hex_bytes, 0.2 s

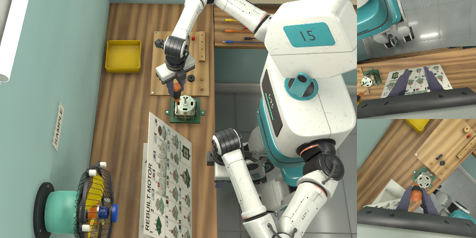R -16 1357 829, 0 100 1, 85 0 52, 31. L 121 1295 473, 0 100 0, -2 0 -100, 51. Base. Camera 1578, 0 89 46, 100 1 0

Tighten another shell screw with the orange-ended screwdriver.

7FF7F4784804802585D448008008008008008009A5800800800
